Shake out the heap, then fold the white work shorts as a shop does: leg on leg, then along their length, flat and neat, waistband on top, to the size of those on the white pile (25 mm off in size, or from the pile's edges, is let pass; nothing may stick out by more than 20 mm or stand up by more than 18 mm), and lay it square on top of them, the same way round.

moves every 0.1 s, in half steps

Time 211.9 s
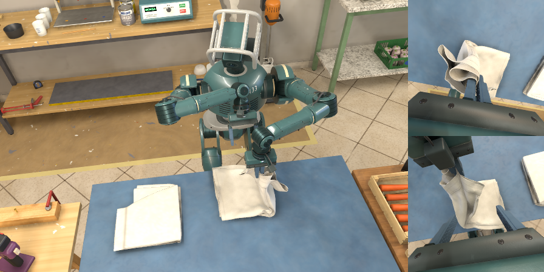C546 R527765488505587450400500490089e455714486 L538776454499600500400499490004e602723493

L527500504 B501486500
L528500506 B501486500
L529498505 B502486499
L529498505 B502485499
L529500505 B501484500
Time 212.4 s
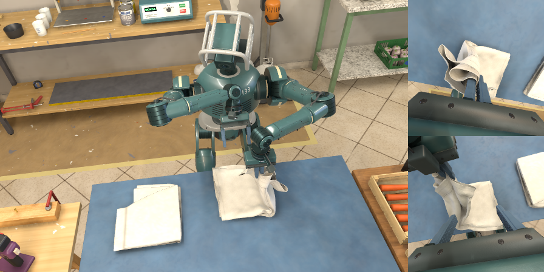C546 R518765486505587450400500491089e447714484 L538776453500600500400500491004e600723494

L530500507 B501483500
L532498506 B502483500
L532500506 B502483500
L534500504 B501484500
L535500506 B501483500
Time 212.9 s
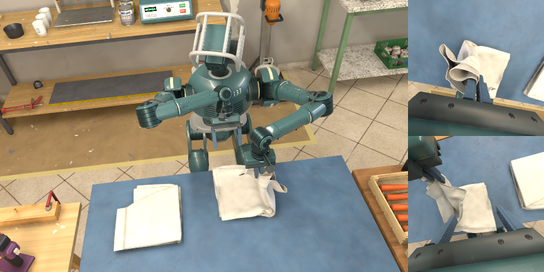C546 R509765484505587450400500491089e437714483 L537776454500600500400500490004e599724496

L532500506 B502483500
L531500504 B502483500
L531498504 B501483500
L533498507e525500517 B501483500
L533500507e526500519 B502484500
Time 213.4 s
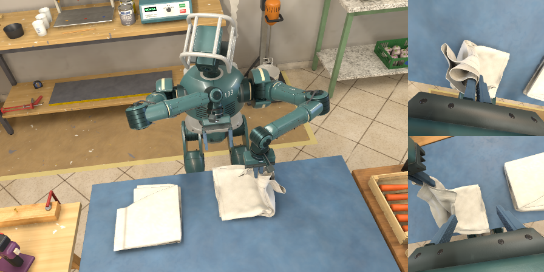C546 R500765483505586450400500491089e428714481 L537776454500600500400500490004e597724498

L531500504e524500518 B502484500
L531500504e522502516 B501484500
L529498505e522502516 B501484500
L528498506e520502516 B501485500
L528500503e520502516 B502485500
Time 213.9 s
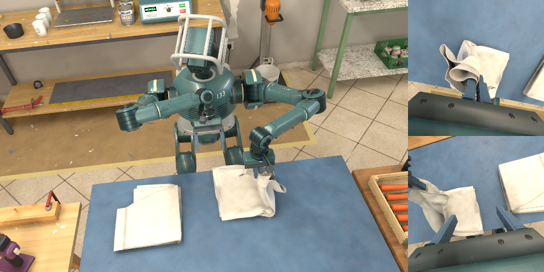C546 R491765481505587450400500491089e420714480 L537776454500600500400500490004e594725501

L528500503 B502486499
L527500504 B501487499
L525500505 B501487500
L522498505 B501488500
L521498503 B501489500
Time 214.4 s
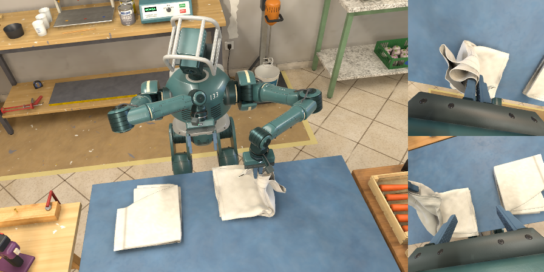C546 R485765480505587450400500491089e412714479 L536776453500600500400500490004e591726504

L521500503 B501489500
L519500504 B501490500
L515500502 B501491500
L515498502 B501492500
L515498502 B500493500
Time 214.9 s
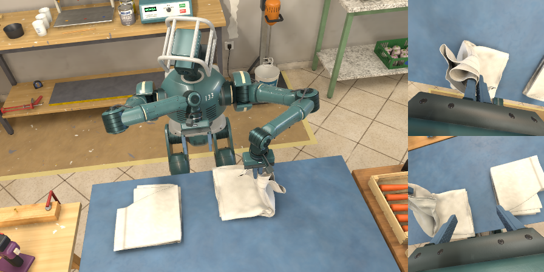C546 R479765479505587450400500491089e407714478 L536776453500600500400500491004e589727505

L511500502 B500494500
L508500502 B500495500
L508500502 B501496500
L507500500 B501496500
L504498500
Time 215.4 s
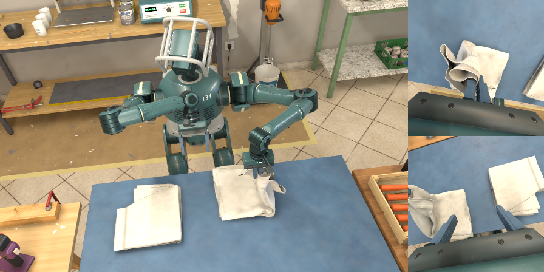C546 R477765479505587450400500491089e404714477 L536776453501600500400501491004e588727506

hold
hold
hold
L500500500
hold
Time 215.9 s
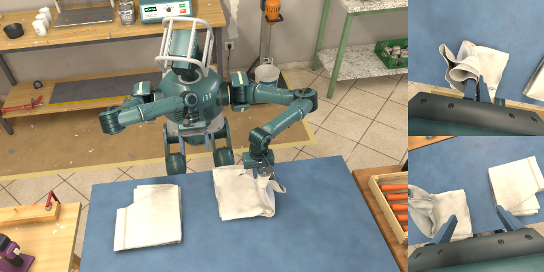C546 R477765479505587450400500491089e404714477 L536776453501600500400501491004e588727507

hold
hold
hold
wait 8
R503500498499498498500
R507502496501494497500
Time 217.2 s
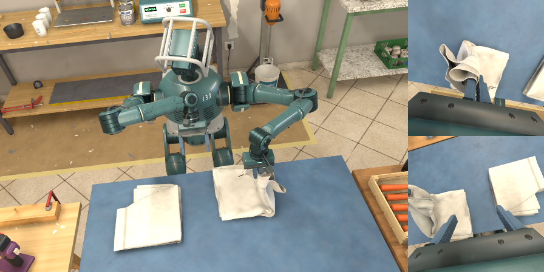C546 R477765479505586450400501490089e404714477 L536776453501600500400501491004e588728507

R512504492501490494500
R518504491502486492500
R521506489501482490500
R526506485500478488500
R529508486500476486500
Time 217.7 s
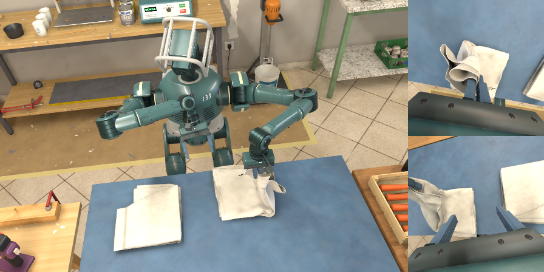C546 R482767476520586453403509476089e401719475 L536776453501600500400501491004e588728507

R529508486500476486497
R528508484500476486500
R528506484501476487500
R529506486501476487500
R529508486500476486500
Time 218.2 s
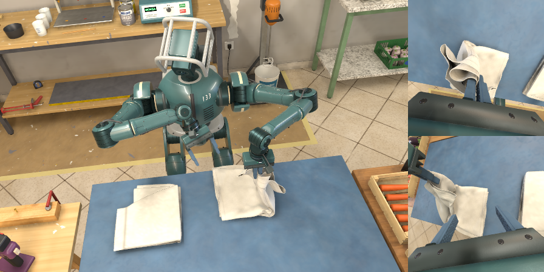C546 R489768472539583460412520457086e395728473 L536776453501600500400501491004e588728507

R529508486500476486500
R526506485501476487497
R527506487501476487497
R527506487502476485500
R527506487502476485500
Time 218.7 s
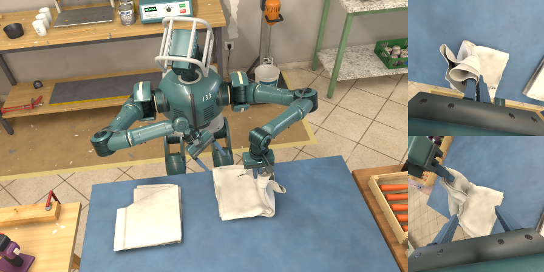C546 R497770469557577472428531438083e391738472 L536776453501600500400501491004e588728507

R527506487501476487500
R526506488501476487500
R527506490500476486500
R526506488500476486500
R526506488501476487497
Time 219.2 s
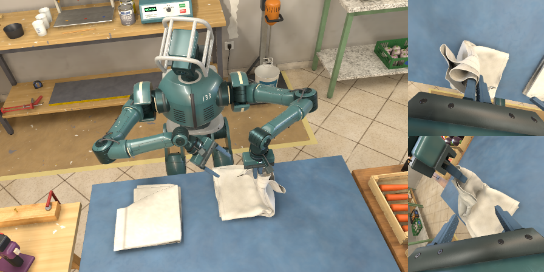C546 R506772465573567489451541423083e391748472 L536776453501600500400501491004e588728507

R526506488501476487500
R526506488500476486500
R522506490501480487500
R516504492501484490500
R511502495500488493500
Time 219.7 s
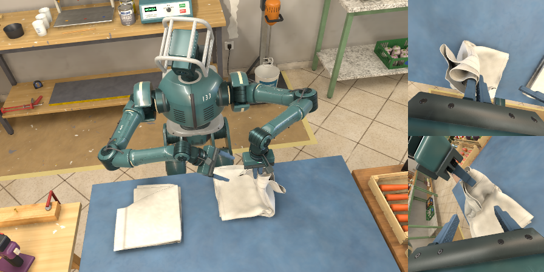C546 R512774462581558505472547416080e394757471 L536776453501600500400501491004e588728507

R508502497501492497500
hold
hold
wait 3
R498500501
hold
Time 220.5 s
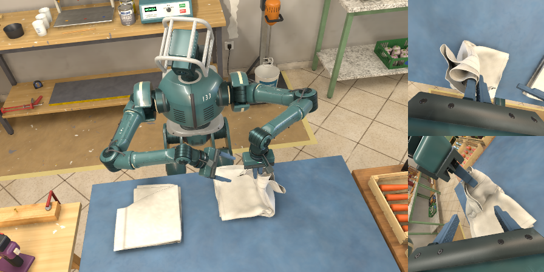C546 R513774462581557508475547415080e395758471 L536776453501600500400501491004e588728507

hold
hold
R508506502
R517512504
R525518505
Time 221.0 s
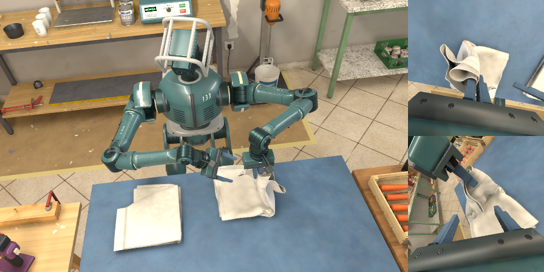C546 R515776462581557508475547415080e397759470 L536776453501600500400501491004e588728507

R529520505499500498497
R530522507
R532520506
R531520504
R529522505
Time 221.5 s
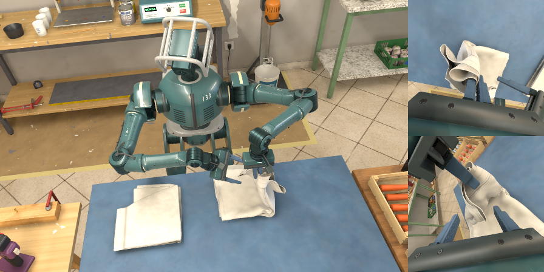C546 R523781464582557508476547415077e404761469 L536776453501600500400501491004e588727507

R525518505e519500497
R518512503500500500489
R511506502
R505502504500500500486
R502498503
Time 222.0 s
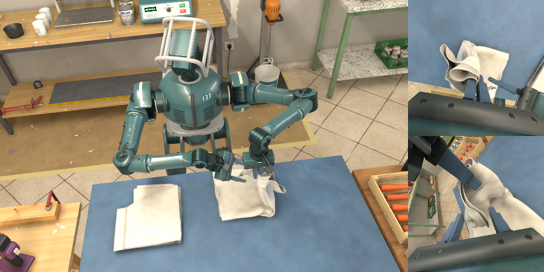C546 R527784465582557508476547415057e408761469 L536776453501600500400501491004e588728507

R502498503500500500490
R503498505
R503500505500500500490
R502500503
R502498503500500500490
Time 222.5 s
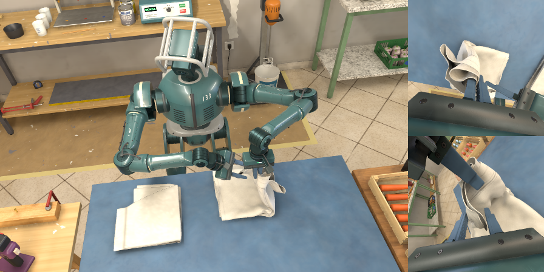C546 R528784466582557508476547415034e408761469 L536776453501600500400501491004e588728507

R503498505
R503500505500500500490
R502500503
R501500502500500500497
R501500502500500500490
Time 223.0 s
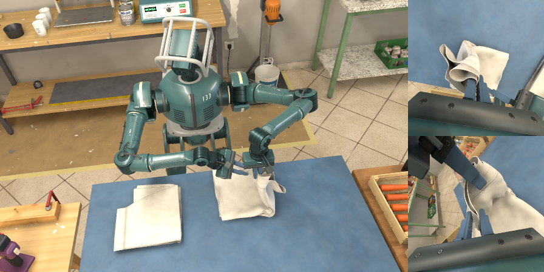C546 R529783467582557508476547415013e409761468 L536776453501600500400501491004e588728507

hold
hold
R500500500500500500495
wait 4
R500500500500500500490
hold
hold
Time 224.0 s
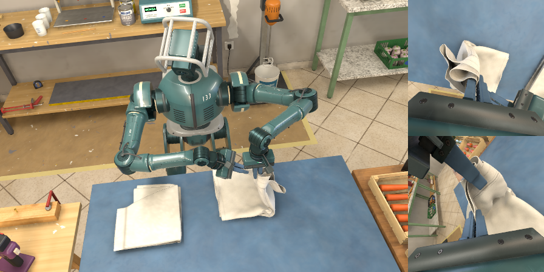C546 R529783467582557508476547415003e409761468 L536776453501600500400501491004e588728507

R498498501500502500500
R498498501501504502500
R499496503504508502500 L498498501501500497500
R499496506505512504500 L497498499500500496500
R497494507506516506500 L497500499500500496500
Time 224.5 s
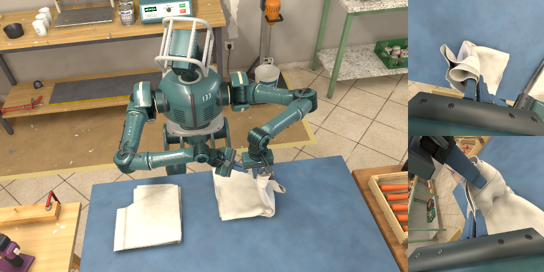C546 R529783468581558505470549418003e409759468 L536776453502600500400502491004e587727506

R498492508506520506500 L497502499501500494500
R498492508509524506500 L496502500500500493500
R497492509510526508500 L493500500500500493500
R494494509511528510500 L488500500502500492500
R494494509513530509500 L487502499502500492500
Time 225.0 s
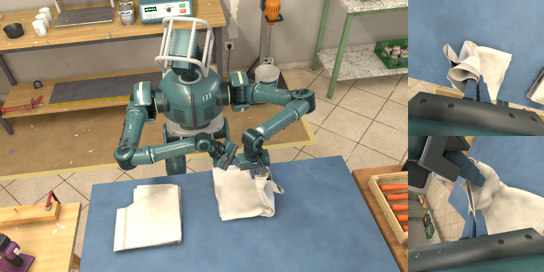C546 R527781470575565491447552433003e411753468 L534776453509600501401509491004e584726503

R492496510513530509500 L487504499499500491500
R491496508511530510500 L487506499499500491500
R491498508511528510500 L485506498502500492500
R490500506513528509500 L483506499502500492500
R489500505513530509500 L483506499500500493500
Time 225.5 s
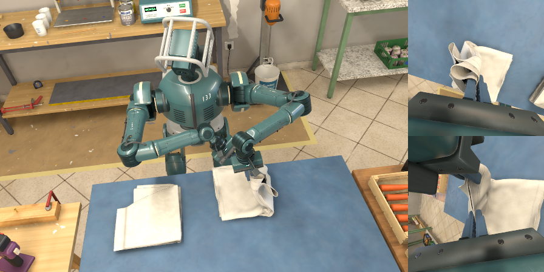C546 R525780472565573479427553457003e415748467 L530778453517599502402517491004e579724499

R489500505511530510500 L481506500499500491500
R489500505511528510500 L480508499501500490500
R486502504511528510500 L479508497502500492500
R485502503514528510500 L479508497500500493500
R485502503513528509500 L480510499499498491500
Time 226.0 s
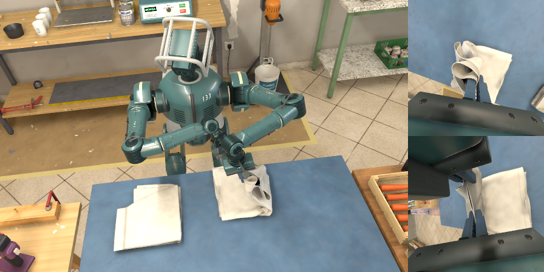C546 R521781473551581472414548484003e420744468 L524780452524597502403524490004e573723494

R485504503507520507500 L479512497501500490500
R483506499 L476514496501500487500
R476514499503502501500 L473520496500500486500
R468524499 L468526494500500486500
R466530498500500500500 L466530496500500486500
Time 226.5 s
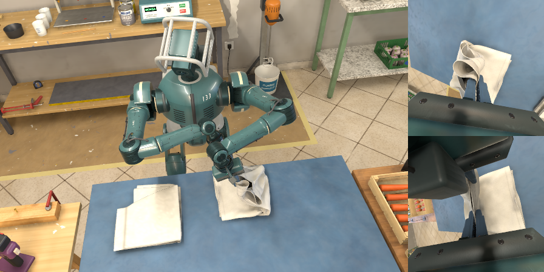C546 R515785472547583470412547492003e418745467 L516785452536593504407536491004e562724488

R463534498 L466534496500500486500
R461536499 L466534496500500486500
R461538499 L463534495500500486500
R463536498501498497500 L466534496501500487500
R466536498500498493500 L469536496501500487500
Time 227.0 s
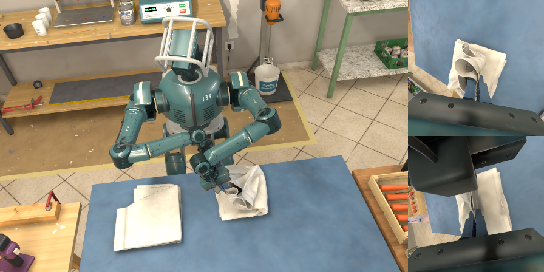C546 R506794471548583470412547491003e406751468 L508794451546588505412547491004e547728481

R467538497501500490500 L469538496500502488500
R470540498502500489500 L469538496500502488500
R470538498501500487500 L472538497501500487500
R470538498500500488500 L472538497501500487500
R473538498501500490500 L475536497500500488500
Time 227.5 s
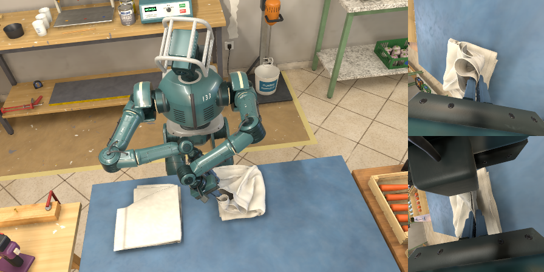C546 R497805470557577471418557492003e392761472 L499805450557582506419558492004e532735478

R476534499501500490500 L477534498500500488500
R480530499501500490500 L482532497
R482528497 L482528497500502496500
R486524500500500496500 L486524497500500496500
R488518500500500496500 L489518498500500496500
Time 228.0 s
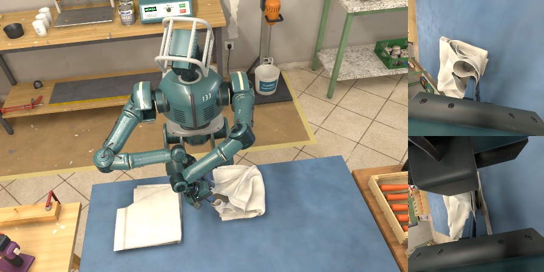C546 R492813470562573471422563492003e383768477 L494813449562578507423563492004e522742477

R490514499501500497500 L493514500500500496500
R493510500501500497500 L494510499
R496508500 L496508498
L497504499
L500502500
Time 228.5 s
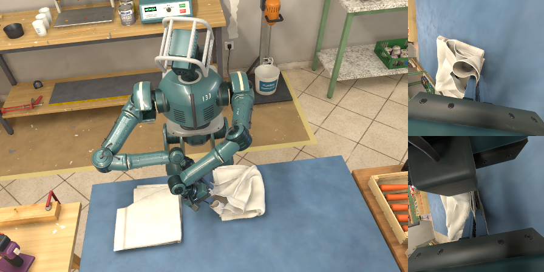C546 R491815470563572472423564492003e381770479 L493815449564577506423564492004e520744477

hold
hold
R497502499502500499500 L497502499501502497500
R494504502 L494504499
R491506501 L493506500
R491506501 L493506500
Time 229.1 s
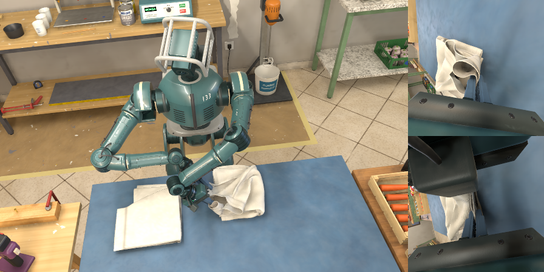C546 R490816470563572472424564493003e380770480 L492816449564576506424565493004e518745478

R492506503 L493506497500500500500
R494506502499500498510 L493506497500500500510
R497504502499500498509 L497504499500500500508
R497500499500500500500
Re501490497 L500500500
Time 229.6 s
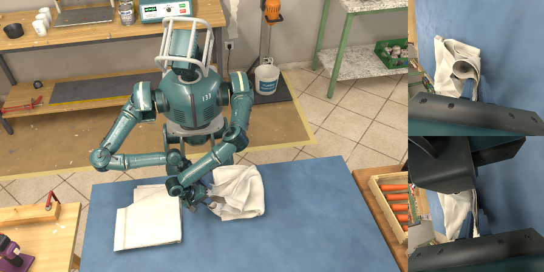C546 R488817470564572472424564493012e378771481 L491817449564576506424565493012e517747478

hold
hold
hold
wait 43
R500500500500500500510 L500500500500500500510
hold
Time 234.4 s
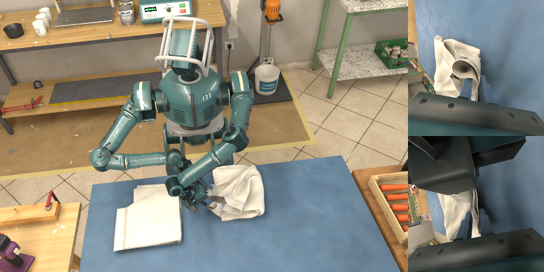C546 R488817470564572472424564493017e378770480 L491817449564576506424565493016e516746478

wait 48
R500500500500500500504 L500500500500500500504
hold
hold
hold
hold
hold
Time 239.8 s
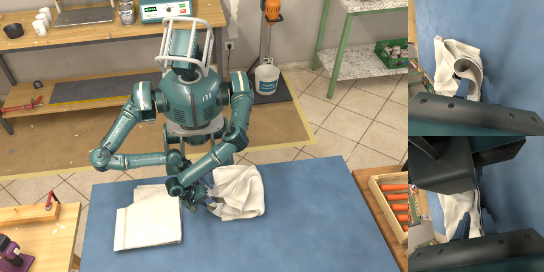C546 R488817470564572472424564493026e378770480 L491817449564576506424565493026e516746478

R498500501 L496500500
R494502502 L491500501
R488502503 L484498501
R481500503 L476498499
R475498502 L470498498
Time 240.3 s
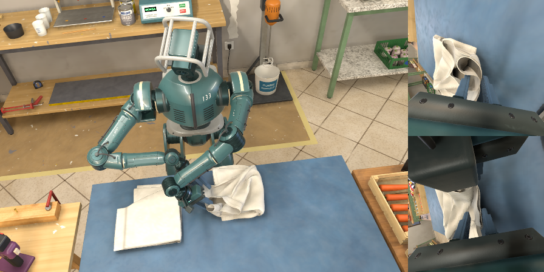C546 R485817470564572472424564493026e376769482 L486817449564576507424565493026e513747478

R472496504 L467498497
R469494503 L466496496
R469494503 L469496496
R472494501 L473494496
R477492501 L481492496498500501500
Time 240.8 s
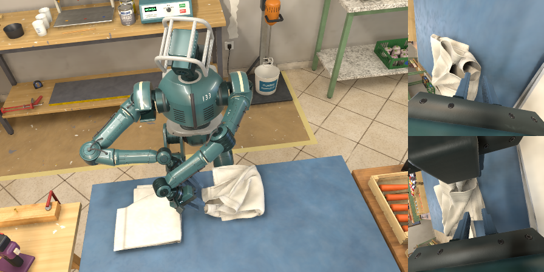C546 R477816471564572472424565493026e368767487 L478815448564576507424565493026e504750481

R481490500 L488490496499500503500
R484488501500500500504 L494486494499500506505
R487482499 L500476493498500508500
R489474498500498500506 L503464491499500513505
R492470498 L506452487500500514500
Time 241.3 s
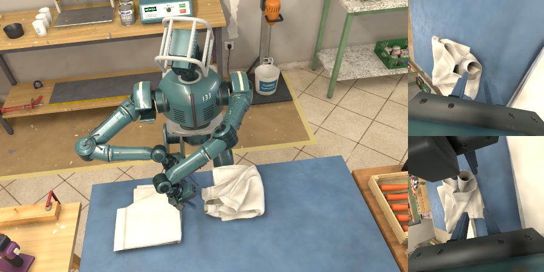C546 R473810471564572473424565492033e363763490 L478809446558581506419558492036e507745480

R492468498 L507444486499500513504
R494468499 L509442485499500513500
R497472499500500500506 L513444482500500514507
R500478496503498501500e501480497 L521448482499500517500
R505482492506496498503e500478496 L530450481499500517507
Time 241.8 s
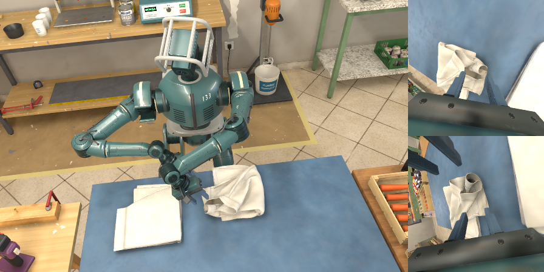C546 R472803470564572474424565492042e362757490 L482793441546589504412546491051e517735479

R510484489506494498500e505480492 L543450477497500518500
R512484485506494498504 L553450475499500520507
R514484481506494498500 L563452476499498520500
R515486479507494496503 L568456476497500518507
R515488476507496496500 L569460477497500518500
